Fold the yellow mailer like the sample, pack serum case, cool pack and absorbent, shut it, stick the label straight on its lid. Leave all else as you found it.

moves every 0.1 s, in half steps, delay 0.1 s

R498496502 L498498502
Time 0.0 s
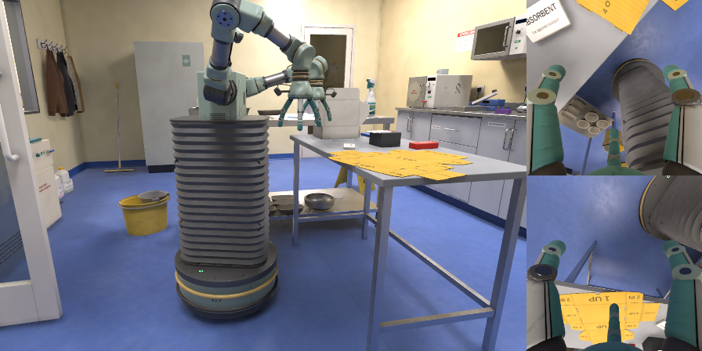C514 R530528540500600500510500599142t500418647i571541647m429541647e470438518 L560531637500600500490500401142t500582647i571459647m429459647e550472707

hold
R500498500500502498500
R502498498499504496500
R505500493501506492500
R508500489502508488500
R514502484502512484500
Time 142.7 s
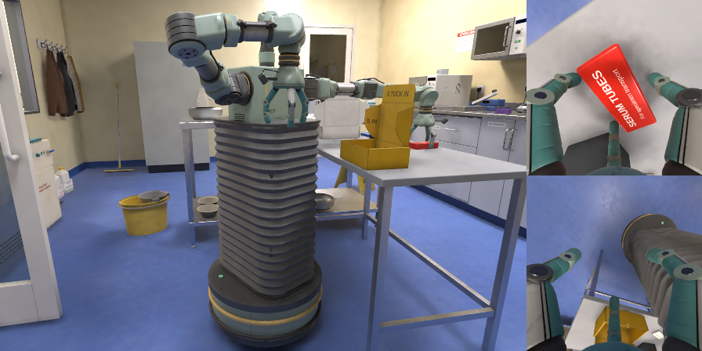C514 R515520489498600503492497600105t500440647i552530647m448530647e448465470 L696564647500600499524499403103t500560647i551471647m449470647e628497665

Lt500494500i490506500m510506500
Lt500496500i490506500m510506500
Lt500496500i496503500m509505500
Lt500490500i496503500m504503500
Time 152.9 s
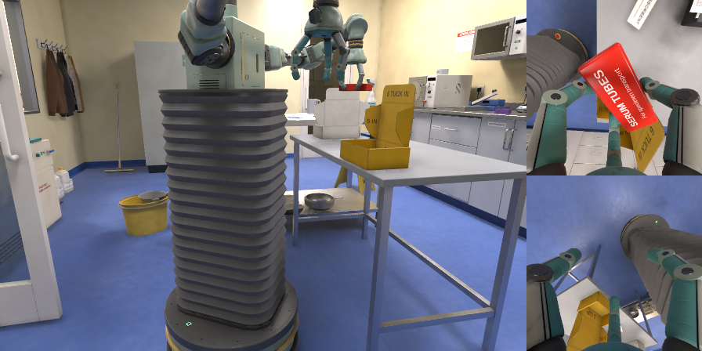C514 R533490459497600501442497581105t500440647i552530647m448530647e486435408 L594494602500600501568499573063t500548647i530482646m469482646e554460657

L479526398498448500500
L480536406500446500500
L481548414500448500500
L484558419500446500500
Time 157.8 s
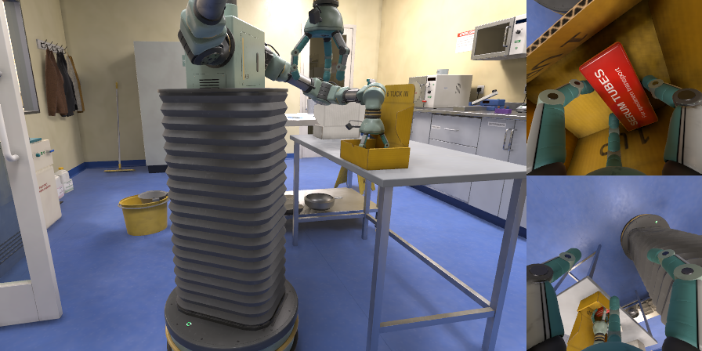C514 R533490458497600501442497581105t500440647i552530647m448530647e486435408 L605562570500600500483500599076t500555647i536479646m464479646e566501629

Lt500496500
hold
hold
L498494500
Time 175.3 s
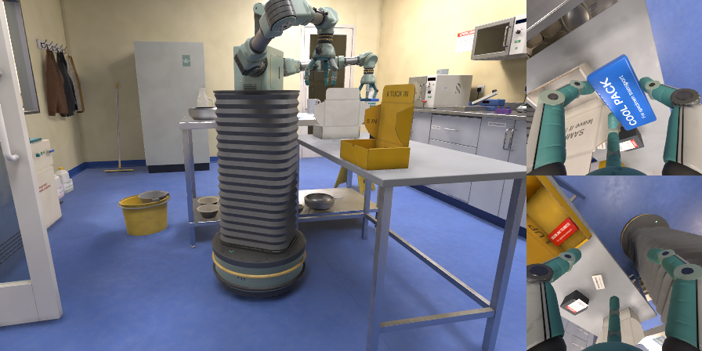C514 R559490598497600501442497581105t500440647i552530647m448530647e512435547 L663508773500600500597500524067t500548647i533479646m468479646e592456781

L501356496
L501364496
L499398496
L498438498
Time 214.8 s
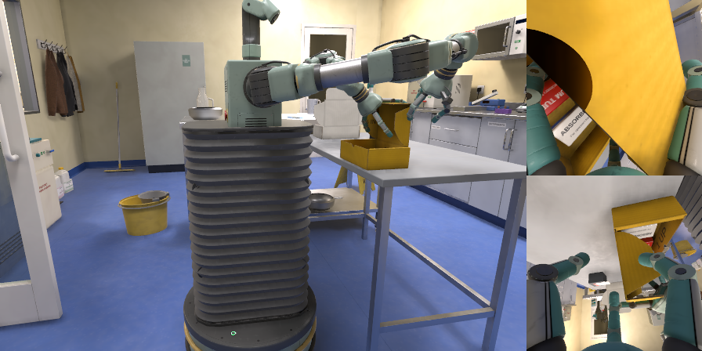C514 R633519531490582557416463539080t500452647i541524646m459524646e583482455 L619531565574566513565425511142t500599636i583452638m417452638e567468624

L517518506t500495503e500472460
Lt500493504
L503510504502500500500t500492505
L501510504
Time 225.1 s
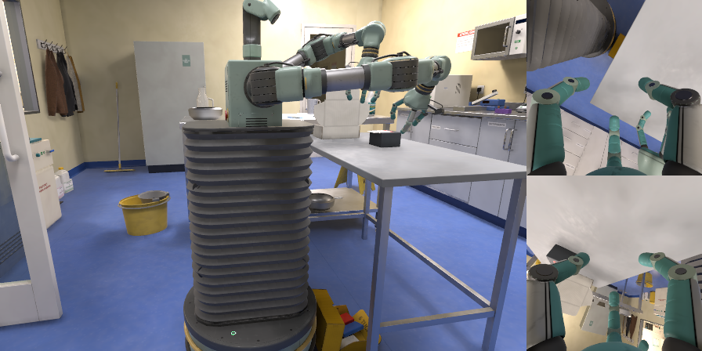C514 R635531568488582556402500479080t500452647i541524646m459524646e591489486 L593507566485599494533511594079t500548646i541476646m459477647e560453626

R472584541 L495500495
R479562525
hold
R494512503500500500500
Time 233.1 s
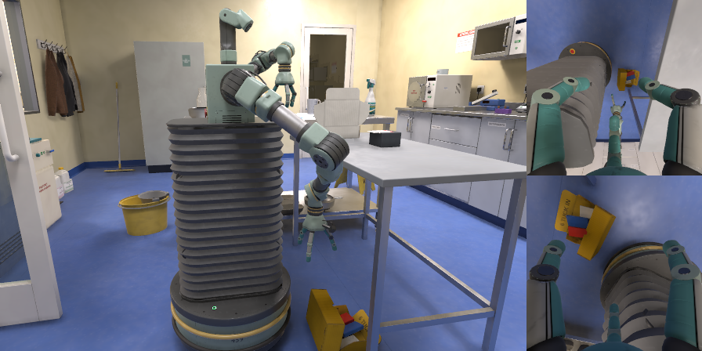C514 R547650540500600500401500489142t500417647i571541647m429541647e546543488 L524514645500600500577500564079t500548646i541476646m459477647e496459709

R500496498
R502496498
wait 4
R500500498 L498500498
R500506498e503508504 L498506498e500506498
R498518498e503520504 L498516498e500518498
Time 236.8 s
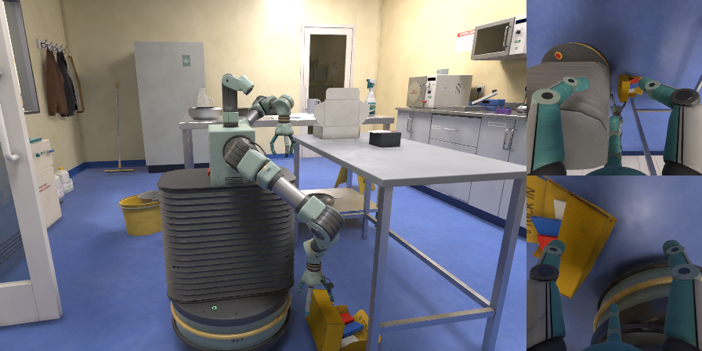C514 R547709539500600500401500489142t500417647i571541647m429541647e546601488 L523573645500600500577500564079t500548646i541476646m459477647e496517709

R500508500e502514500
L500502498
hold
hold
R513510518t500506500i496498500m505498500
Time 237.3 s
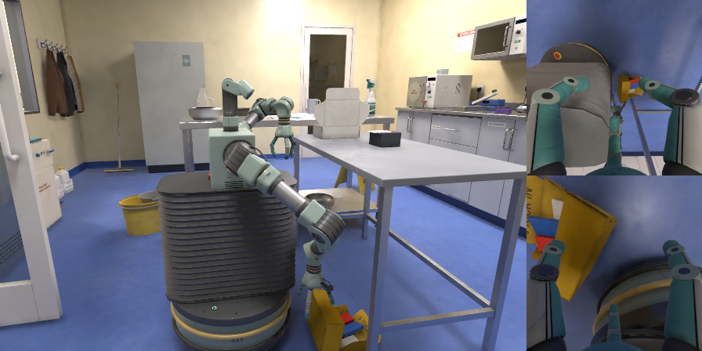C514 R547711539500600500401500489142t500417647i571541647m429541647e547604488 L523575645500600500577500564079t500548646i541476646m459477647e496520709

R528522536
R540532553500498500500
R545534558t500501500i497498501m502498501
R547534560t500509502i486492503m513492503
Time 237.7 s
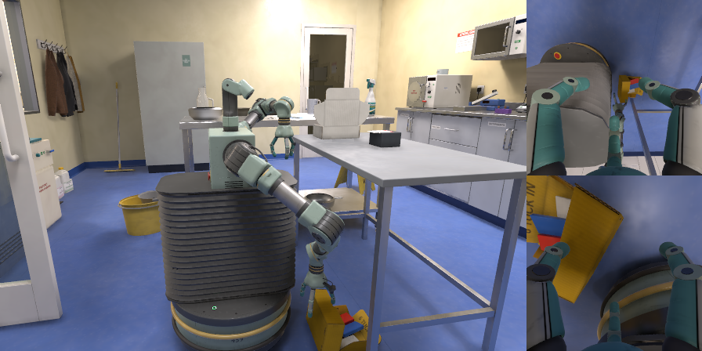C514 R551714544500600500401500489138t500423647i567539647m434539647e548606492 L523575645500600500577500564079t500548646i541476646m459477647e496520709

R545536558t500501501i497498501m503498501
R540540553t500508502i489493502m512493502
R532544542t500496498i507504497m493504497
R522548527
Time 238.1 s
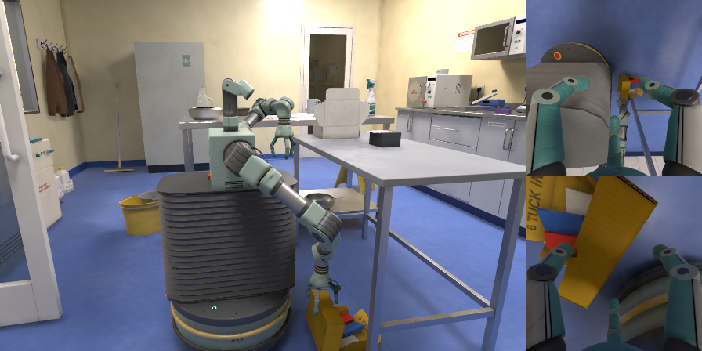C514 R558720553500600500401500488120t500429649i558533649m443533649e549610503 L523575645500600500577500564079t500548646i541476646m459477647e496520709

R510552515
R503554504m496502499
R500552502i501501500
R500538500
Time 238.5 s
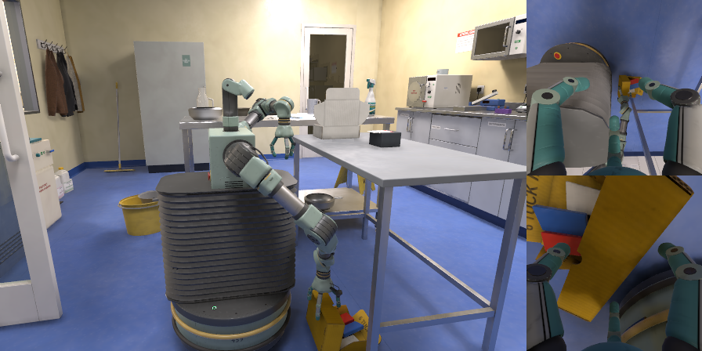C514 R560728555500600500401500488136t500424647i566538646m434538647e546616510 L523575645500600500577500564079t500548646i541476646m459477647e496520709

R500522500
hold
hold
hold
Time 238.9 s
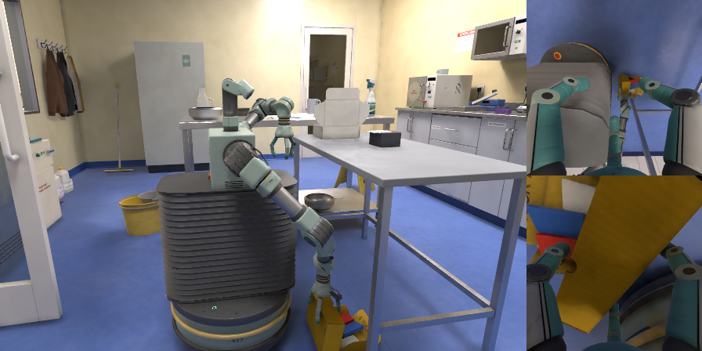C514 R560732556500600500401500488136t500424646i566538647m434538647e544619513 L523575645500600500577500564079t500548646i541476646m459477647e496520709

hold
Rt500509500i493496500m507496500
Rt500513500i490494500m510494500
Ri490494500m510495500
Rt500507500i491495500m509495500
Rt500504500i490494500m510494500
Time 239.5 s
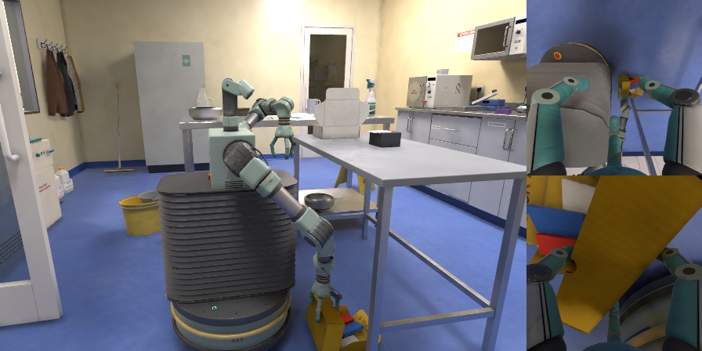C514 R560732556500600500401500488115t500435646i557533647m443533647e544619513 L523575645500600500577500564079t500548646i541476646m459477647e496520709

Rt500504500i490494500m510494500
Rt500505500i490494500m510494500
Rt500507500i491495500m510494500
Rt500509500i496498500m504498500
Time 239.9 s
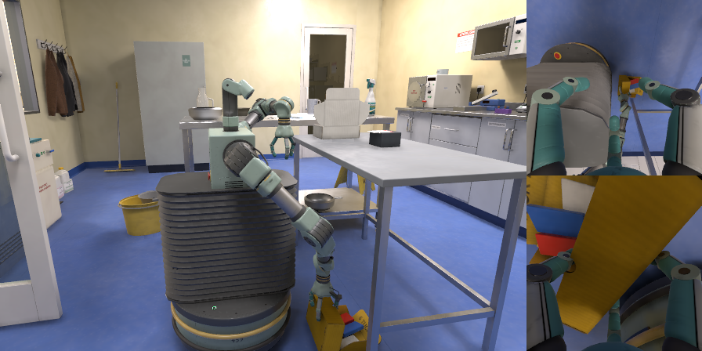C514 R560733556500600500401500488095t500441647i546527647m454527647e544619513 L523575645500600500577500564079t500548646i541476646m459477647e496520709

Rt500509500i496497500m504497500
Rt500498500i499498499m501499499
Rt500502500i492494499m508494499
Rt500508500i485490498m515490498
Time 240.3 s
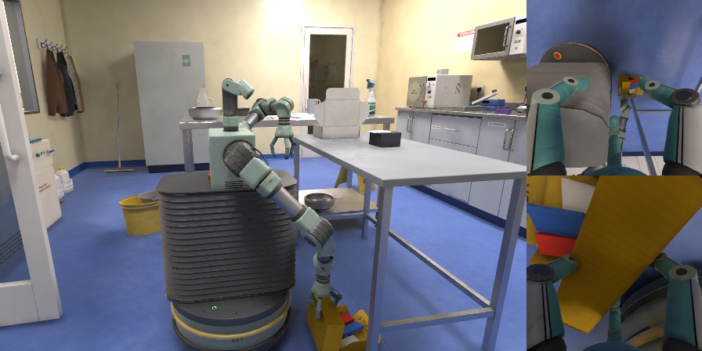C514 R560733556500600500401500488087t500446646i543526647m457526647e544619513 L523575645500600500577500564079t500548646i541476646m459477647e496520709

Rt500514500i482488497m518488497
hold
Rt500517499i485488496m515487496
Rt500516498m513488496
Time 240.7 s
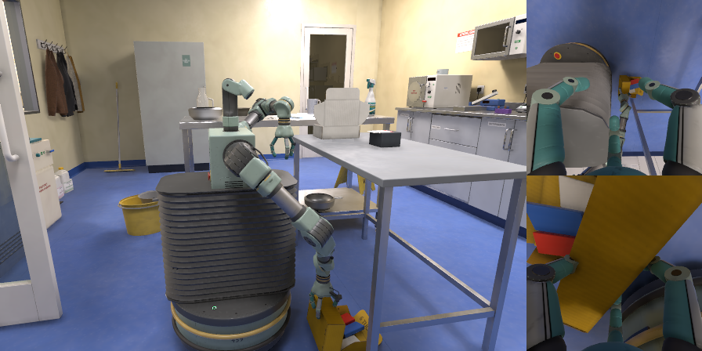C514 R560733555500600500401500488073t500447647i533523646m467523646e544619513 L523575645500600500577500564079t500548646i541476646m459477647e496520709

hold
Rt500511499i492489497m509489497
Rt500507500i496490498m504491498
Rt500504500i499492499m501493499
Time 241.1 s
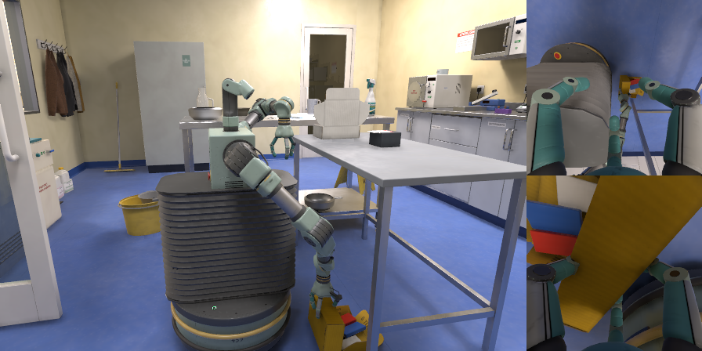C514 R560733555499600500401499488069t500450646i531524646m470524646e544619513 L523575645500600500577500564079t500548646i541476646m459477647e496520709

Rt500502501i501494500m499494500
Ri502495500m498495500
Rt500504500
Rt500509500i497493499m502493499
Rt500513499i492490497m507490497
Rt500513499i492489497m508489497
Rt500512499i493490498m507490498
Rt500509499i495491498m504491498
Rt500507500i497492499m502492499
Rt500506500i499493499m500493499
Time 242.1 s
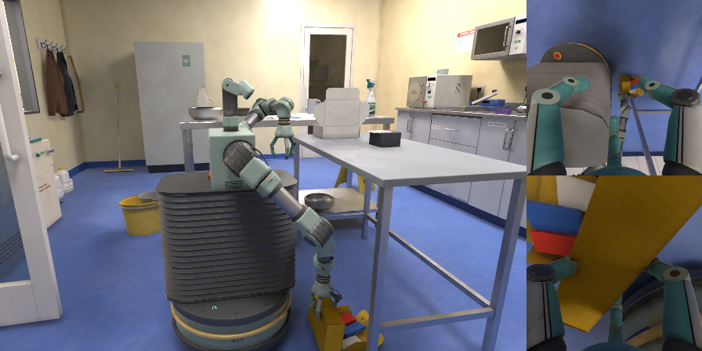C514 R560733555500600500401500488071t500448646i531523646m469523646e544619513 L523575645500600500577500564079t500548646i541476646m459477647e496520709

Rt500505501i500493500m499494500
hold
Rt500507500i499493499m501493499
Rt500511499i496491498m504491498
Rt500513499i493490498m506490498
Rt500512499
Rt500510499i495490498m504491498
Rt500508500i497491499m502492499
Rt500506500i499492499m501493499
Rt500505500i501493499m499494499
Rm499494500
hold
Rt500508500i498492499m502492499
Rt500509500i497491499m503491499
R502498500
Rm502492499
Rt500508500i498491499
Rm501492499
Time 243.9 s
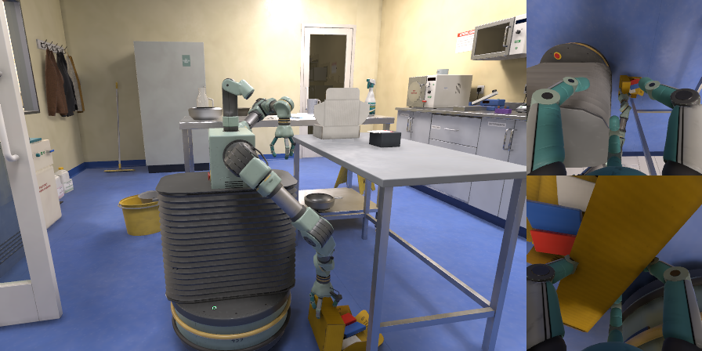C514 R560733555499600500401499488071t500447646i531523646m469523646e544619513 L523575645500600500577500564079t500548646i541476646m459477647e496520709

Ri499492499
Rt500510500i497490499m503491499
Rt500515499i490487496m509487496
Rt500518498i487485495m512485495
hold
Ri488485495m512486495
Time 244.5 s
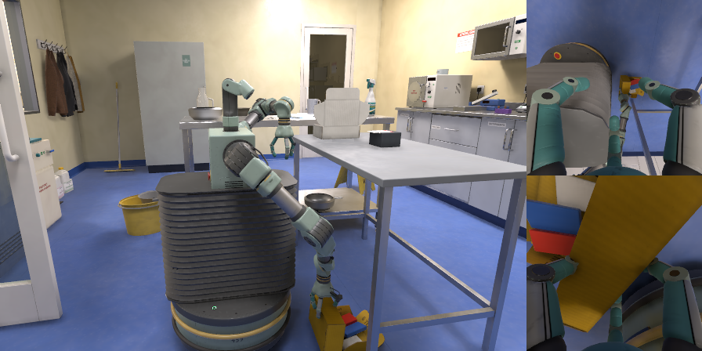C514 R560733555499600500401499488068t500449646i530523646m470522646e544619514 L523575645500600500577500564079t500548646i541476646m459477647e496520709

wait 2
B498500500
B491500500
R500496500500500498500 B480500500
R498494500 L494496499 B468500500
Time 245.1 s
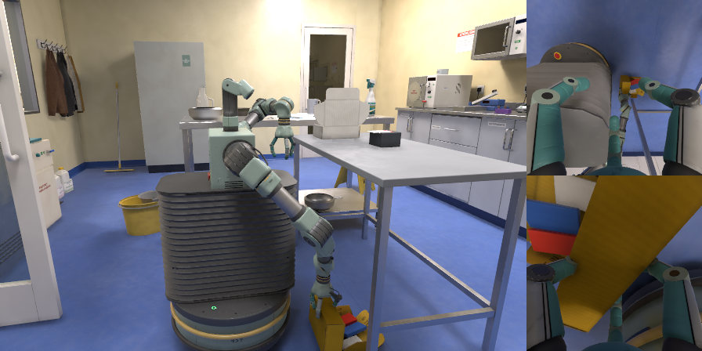C514 R559733555499600500401499488067t500450646i530522646m471522645e543619513 L523575645500600500577500564079t500548646i541476646m459477647e495520708

B458500500
B450500500
Rt500506500i494491497m505493498 B442500501
Rt500502501i498494499m501496500 B436500501
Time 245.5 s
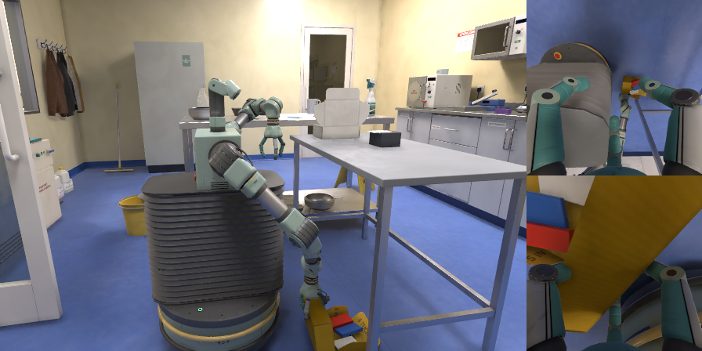C514 R544733553499600500401499488055t500457645i527518645m474517644e528619511 L507575642500600500577500564079t500548646i541476646m459477647e479520706

Rt500499501i501496500m498499501 B431500500
Rt500498501i503498500m496500501 B428500500
Ri503498500m496501500 B426500500
Rt500502500i501497499m498500500 B426500501
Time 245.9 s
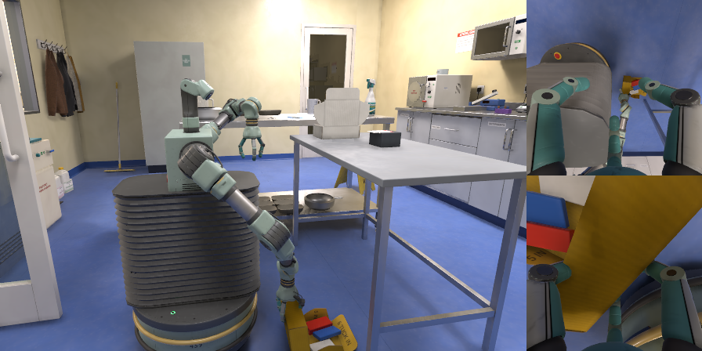C514 R517733548499600500401499488059t500453646i528519645m473518645e501619506 L481575637500600500577500564079t500548646i541476646m459477647e453520701

Rt500507499i496494498m504497498 B428500500
Rt500512498i490491496m510492496 B432500500
Rt500512498i489491496m511492496 B437500500
Rt500516498i484488495m515489496 B444500500
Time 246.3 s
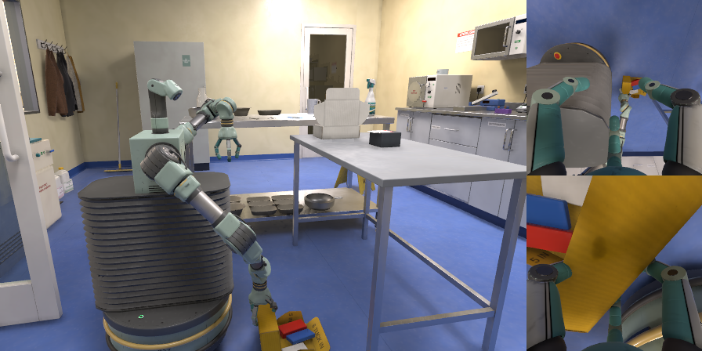C514 R489733543500600500401500488059t500454646i528519645m473519644e473620502 L452575632500600500577500564079t500548646i541476646m459477647e424520696

Rt500511499i489490497m510492498 B453500500
Rt500506500i495492498m503495500 B462500500
Rt500501501i500494500m499497500 B472500501
Rt500499501i502496500m497498500 B483500500
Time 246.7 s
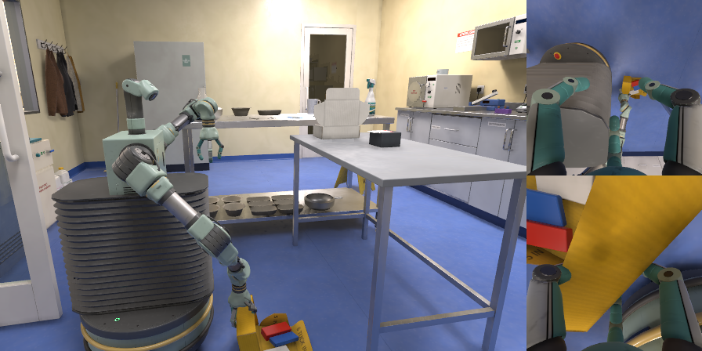C514 R469733540499600500401499488048t500460645i523518645m478517645e453620498 L432575629500600500577500564079t500548646i541476646m459477647e405520693

Rt500498501i504497501m495499501
Ri505497500m494500501
Rm494500501
Rt500501500i505498501
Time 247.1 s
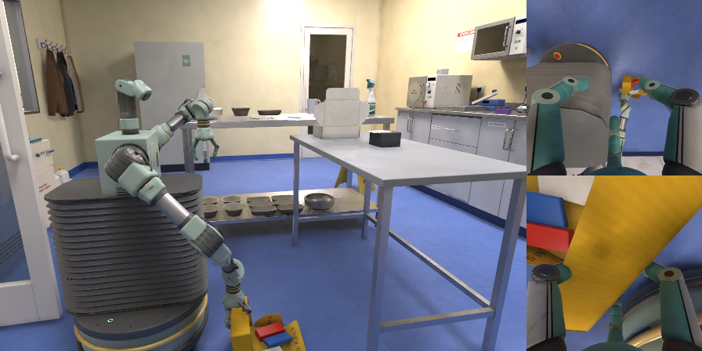C514 R465733539499600500401499488055t500455647i525519646m475518645e449620498 L428575628500600500577500564079t500548646i541476646m459477647e400520692

Ri504499501
Rm497498501
Rt500501499
Rm498499500
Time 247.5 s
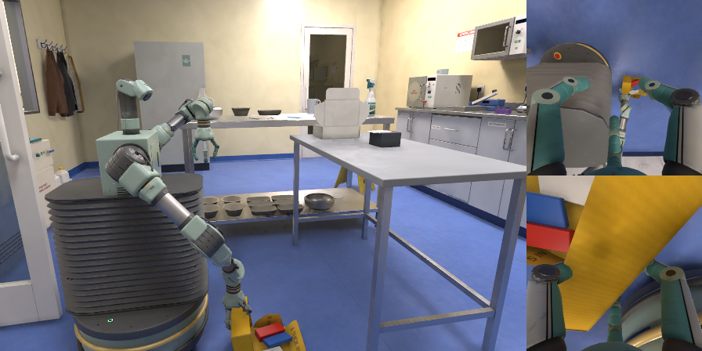C514 R465733539500600500401499488060t500455647i528519646m471519646e449619497 L428575628500600500577500564079t500548646i541476646m459477647e400520692

Rt500501500i502498500
Ri501498499m501499499
Rt500503500i498497499m504498499
Rt500505500i496496499m505497499
Rt500506499i496495499m505497499
R500498500500500500500
Rt500510499i491492497m510494497
Rt500514497i484488493m516490493
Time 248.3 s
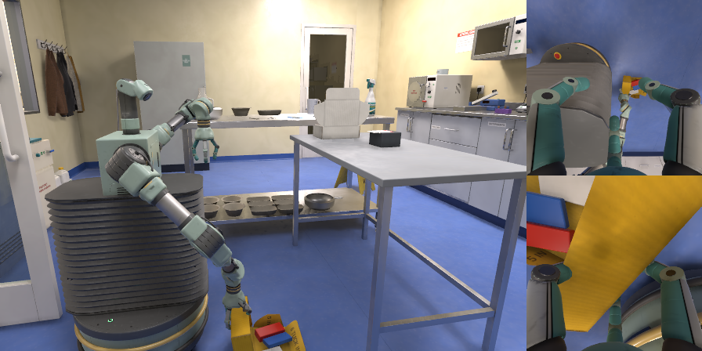C514 R465733539499600500401499488057t500457646i528519646m473518646e449620497 L428575628500600500577500564079t500548646i541476646m459477647e400520692

R500496500t500514497i483487493m516489494
Rt500515497i482486493m515487494
Rt500513498i487488495
Ri491490496
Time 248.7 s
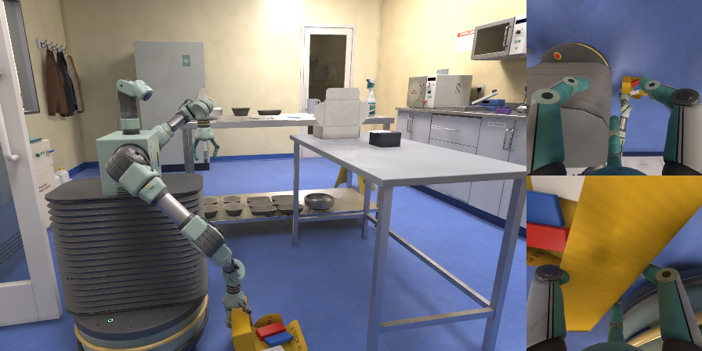C514 R465733539498600500401498488039t500465644i518515643m482516644e449620498 L428575628500600500577500564079t500548646i541476646m459477647e400520692

Rt500509499i494493498m508490497
Rt500503500i499496500m502494499
Rt500499501i502498501m499495500
Rt500497502i503499501m497497501
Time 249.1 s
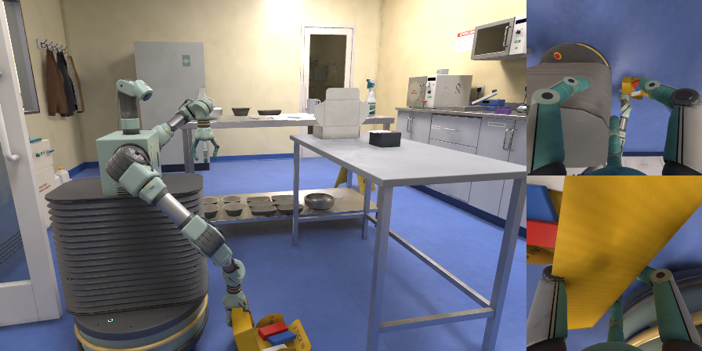C514 R465733539498600500401498488027t500472644i514512643m486513644e449620498 L428575628500600500577500564079t500548646i541476646m459477647e400520692

Rt500497502i505500502m496497502
Rt500498501i506501502m495498501
Rt500498500i506501502m495498501
R502496498501496496500t500499500
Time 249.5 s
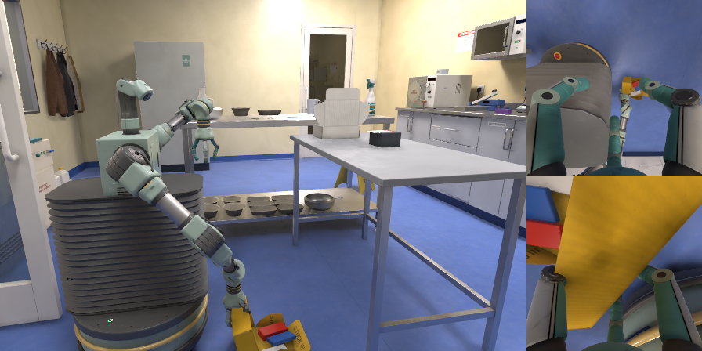C514 R465733539498600500401498488036t500467646i517514645m483514645e449620498 L428575628500600500577500564079t500548646i541476646m459477647e400520692

R503494495501492494500t500499500m498498500
R507492493501488492500i502498500m498498500
R509490493501484492500
R511488492503482490500i502498500
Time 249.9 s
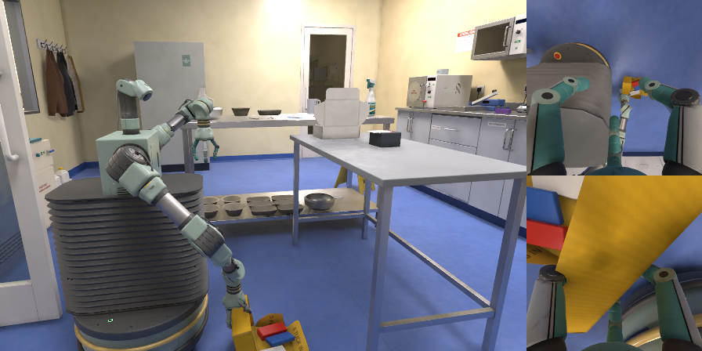C514 R466733539500600500401500485042t500464646i520515646m479515646e449619497 L428575628500600500577500564079t500548646i541476646m459477647e400520692

R513486490503478490500m499499500
R515486490504476487500
R516484487504474487500
R516484486504474485500t500502500i500496500m500498500
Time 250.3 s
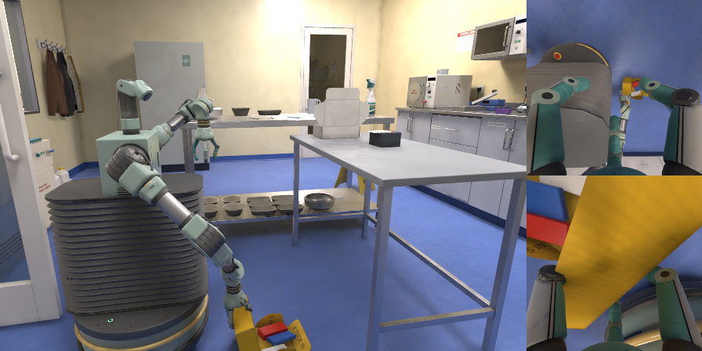C514 R467731538504600501403504475044t500463646i521516646m478515646e450618495 L428575628500600500577500564079t500548646i541476646m459477647e400520692

R516484487506472485500m501497500
R516484486506472485500t500503500
R518484485506472485500m500497500
R518484485508470485500t500502500m499497500
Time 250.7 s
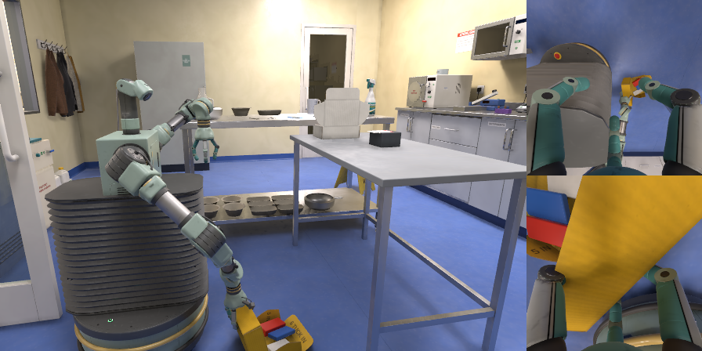C514 R470729536509599504408510462044t500463647i522516647m479516646e451616491 L428575628500600500577500564079t500548646i541476646m459477647e400520692

R518484485508470485500
R518484483510470484500i501496500
R520484485510470484500m499497500
R520484483510470484500m498497500
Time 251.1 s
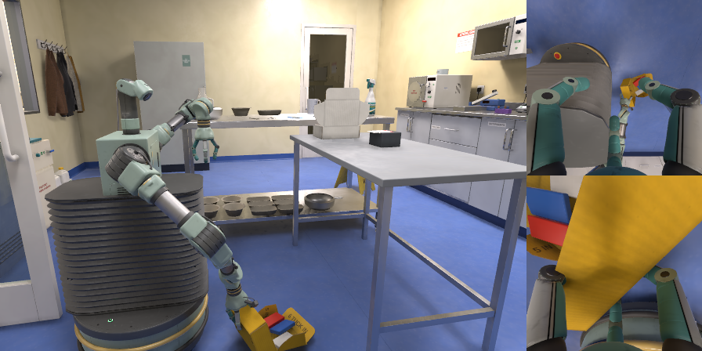C514 R473728533514599509416517448045t500463647i522517647m479516646e451614487 L428575628500600500577500564079t500548646i541476646m459477647e400520692

R520484483510470486500
R518484483510470486500
R518484485510470488500
R518484487512470488500
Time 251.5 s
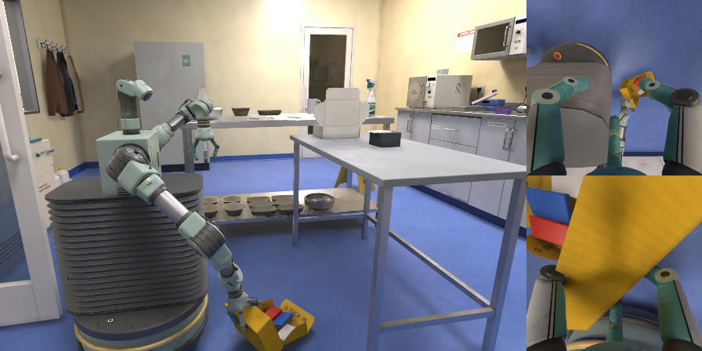C514 R476726531518597515426524437046t500463647i522517647m478517646e452612483 L428575628500600500577500564079t500548646i541476646m459477647e400520692

R518484485512472488500e501490478
R516486486513474490500e497494476
R514486486511476490500e495496479
R516486487511480490500e491500477
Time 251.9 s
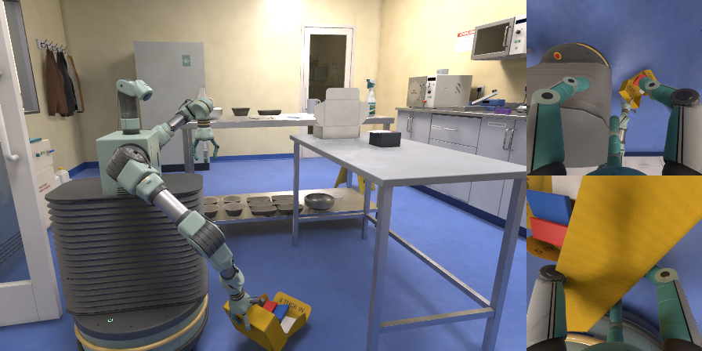C514 R478724529520595523438530427046t500463647i522517647m478517646e452609479 L428575628500600500577500564079t500548646i541476646m459477647e400520692

R516486487511486490500e488502475
R513488490511494492500e487506478
R511490490511498494500e487506480
R507490493e489506483
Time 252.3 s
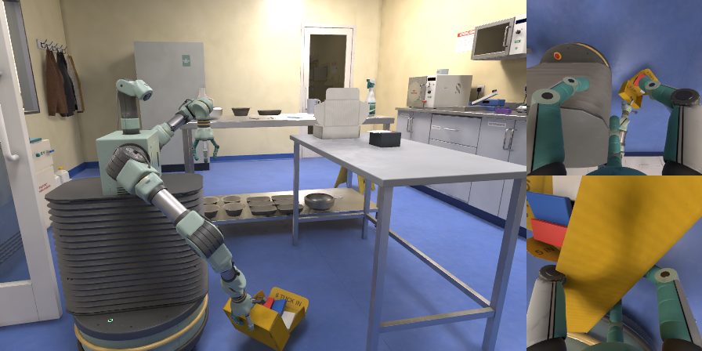C514 R481723527521594528446535423046t500463647i522517647m478517646e451608477 L428575628500600500577500564079t500548646i541476646m459477647e400520692

Re492508489
Re495506493
Re495506495
Re495506497
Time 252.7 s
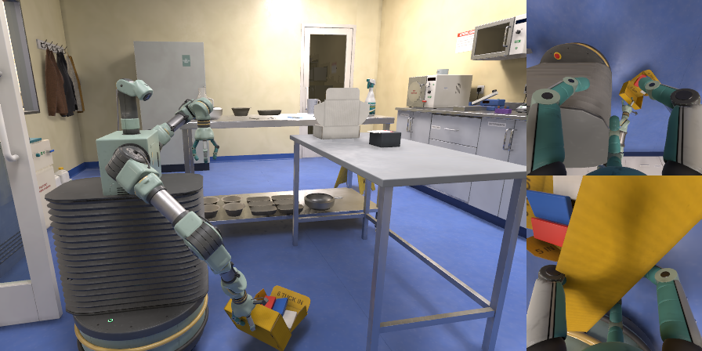C514 R482722527521593530446537424046t500463647i522517647m478517646e451608475 L428575628500600500577500564079t500548646i541476646m459477647e400520692

Re495506497
Re495506497
Re495506497
Re495506497
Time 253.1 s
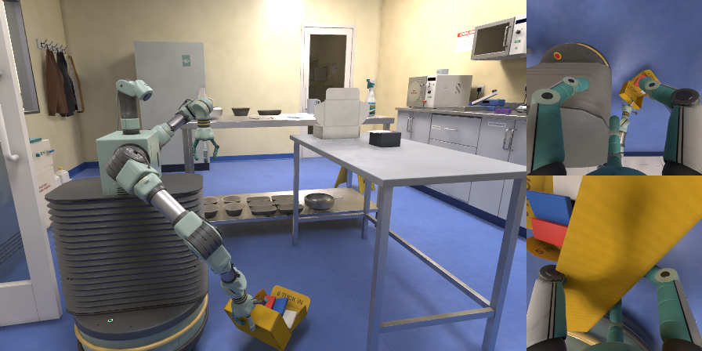C514 R482722527521593530446537424046t500463647i522517647m478517646e451608475 L428575628500600500577500564079t500548646i541476646m459477647e400520692

R500494500e496506499 L498496500
R500488500e495500497 L498490500
R500482500e493490497 L498484500e502486500
R500472500e493482497 L498474498e502478500
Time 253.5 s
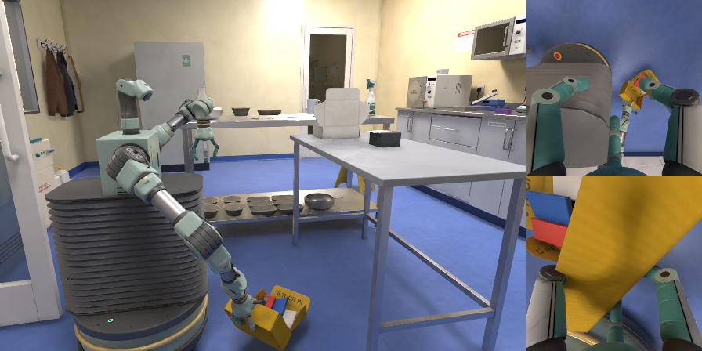C514 R482722527521593530446537424046t500463647i522517647m478517646e451608475 L428575628500600500577500564079t500548646i541476646m459477647e400520692

R500462500e493472497 L498466498e502468500
R500454500e495464497 L498458498e504460499
R500446500e495454497 L498448500e502452500
R500436500e495448495 L498440500e502444500
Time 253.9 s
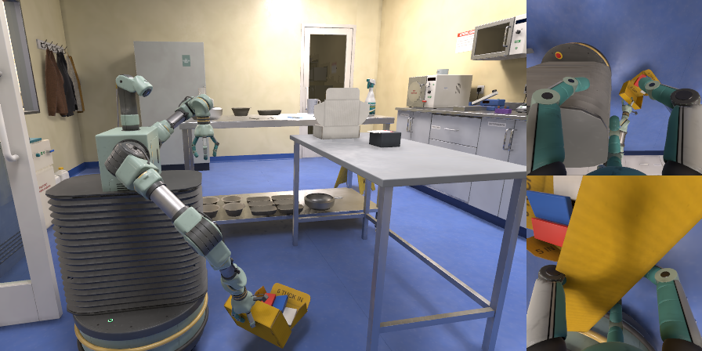C514 R482718527521593530446537424046t500463647i522518647m478517646e450604475 L428571628500600500577500564079t500548646i541476646m459477647e400516692

R500428500e495440493 L498430500e502438498
R500420500e496434488 L498422498e500432498
R500422500e497436490 L498424498e500432498
R500424500e497436490 L498428498e502434498
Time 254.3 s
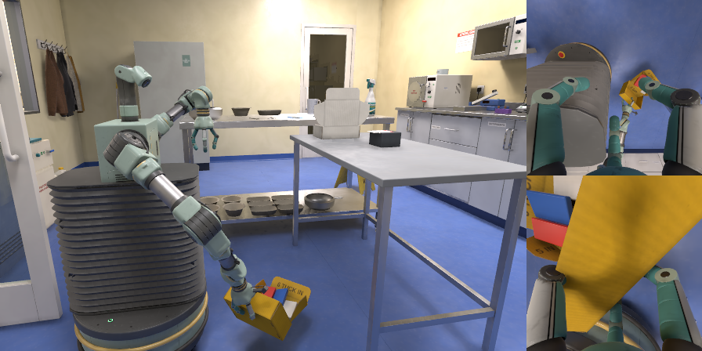C514 R482708527521593530446537424046t500463647i522518647m478517646e450595474 L428561628500600500577500564079t500548646i541476646m459477647e400507692

R498430500e495440495 L498434500e502438500
R498432500e495442497 L498436500e502438500
R500434500e496442499 L498436500e502438500
R500434498e496442499 L498436500e502438500
